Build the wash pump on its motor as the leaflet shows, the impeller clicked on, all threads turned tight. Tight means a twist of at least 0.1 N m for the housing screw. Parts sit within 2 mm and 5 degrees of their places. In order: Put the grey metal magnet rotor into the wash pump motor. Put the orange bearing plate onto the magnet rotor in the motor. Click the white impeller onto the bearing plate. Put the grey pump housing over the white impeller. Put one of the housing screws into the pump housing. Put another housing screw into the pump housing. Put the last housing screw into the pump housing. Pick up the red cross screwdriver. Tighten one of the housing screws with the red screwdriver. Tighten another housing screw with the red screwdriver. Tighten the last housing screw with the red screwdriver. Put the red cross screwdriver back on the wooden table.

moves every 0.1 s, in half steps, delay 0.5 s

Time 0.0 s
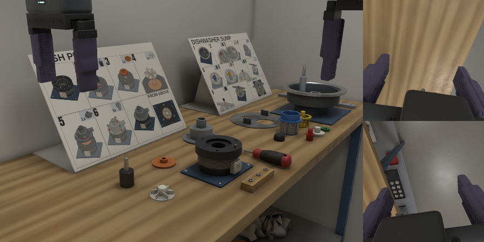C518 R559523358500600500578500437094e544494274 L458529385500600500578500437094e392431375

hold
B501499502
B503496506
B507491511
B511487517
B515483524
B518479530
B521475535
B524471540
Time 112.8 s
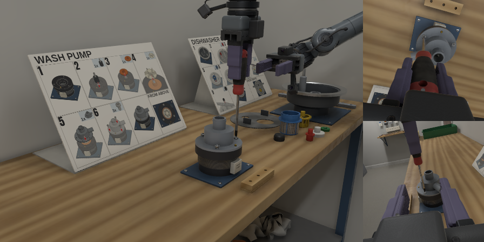C518 R558540487436506423423500564046e670490519 L534539452500600500441500419033e502436394

L502506499500606500500
L502506499502606499500e520476505
L502506499502606499500
L502506499502608499500
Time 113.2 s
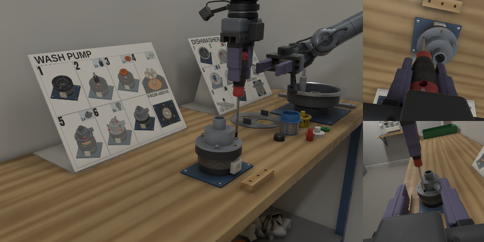C518 R558540487436506423423500564046e670490519 L534540452500600499430499428033e502436394

L502506499500602500500
L502506499500580500500
L502506499502554499500e516486504
L500500500500486500500
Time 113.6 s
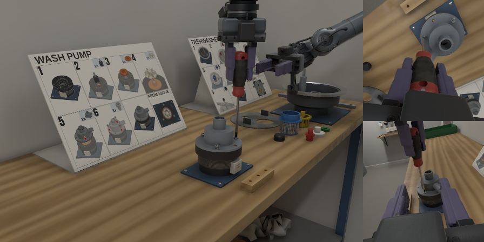C518 R558540487436506423423500564046e670490519 L534540452500600499400500506033e507429395

hold
hold
hold
hold
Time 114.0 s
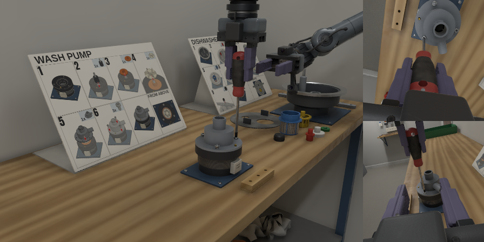C518 R558540487436506423423500564046e670490519 L535540452500600499420501560033e510426396

L500490500
L500478500500496500500
L500472500500478500500
L499472498500456500500
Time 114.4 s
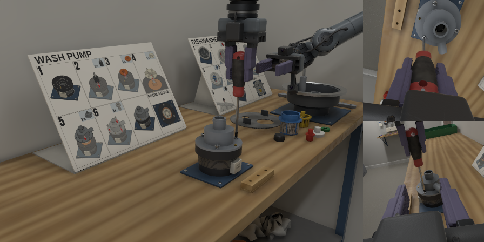C518 R558540487436506423423500564046e670490519 L535540452500600499417501555033e510426396

L499472498500424500500
L499472498501400502500
L495474495501390502500
L490478488500388500500
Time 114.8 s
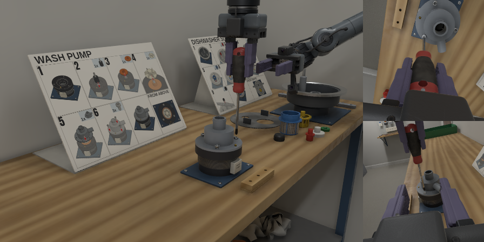C518 R558540487436506423423500564046e670490519 L535537452500600499415500552033e510425395

L484484482500386500500e475512478
L481490478498386501500e477512477
L481494478498388501500e475516478
L481498478500388500500e473522477
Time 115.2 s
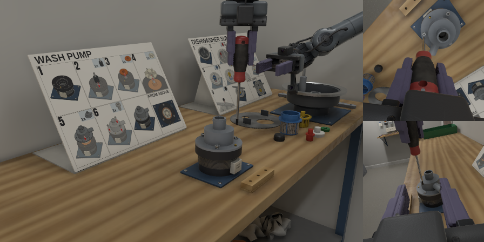C518 R558540487436506423423500564046e670490519 L534531451500600500400500493033e507425391

L481500478500386500500e475520476
L483502476500386500500e476520475
L483502476500388500500e476524475
L483504478498388501500e488504479
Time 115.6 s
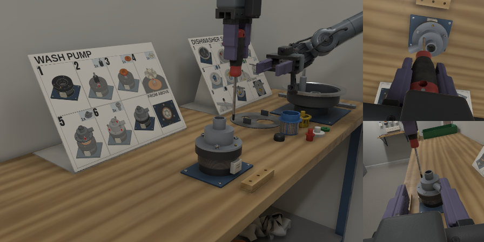C518 R558540487436506423423500564046e670490519 L530527447500600499450500414033e500429385

L484508480498388501500e493496481
L484510480500386500500e486510479
L484514480500386500500e482520480
L487518485500388500500e492506488
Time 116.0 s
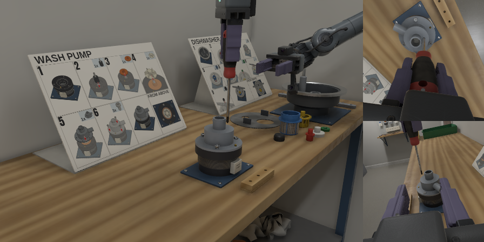C518 R558540487436506423423500564046e670490519 L527528442500600500523500403033e495433381

L493522491500388500500e497508497
L497526497500392500500e492522502
L499526498500416500500
L500522500500448500500
